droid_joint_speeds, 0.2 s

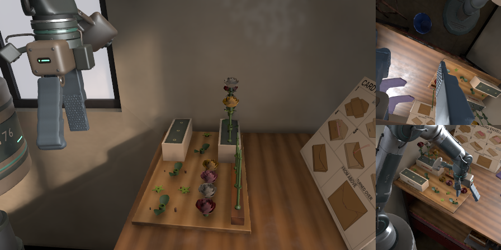R joints 27 26 120 0 34 -27, 439 -207 1113, 0 0 -100, 0 100 0, 90. Torso joints 378. Base. Camera 626 -644 1302, 2 91 -41, 100 -3 -4

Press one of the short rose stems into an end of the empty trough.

[0.00, 0.00, 0.00, 0.00, 0.00, 0.00, 0.00, 0.000, -0.020, 0.137, 0.00]
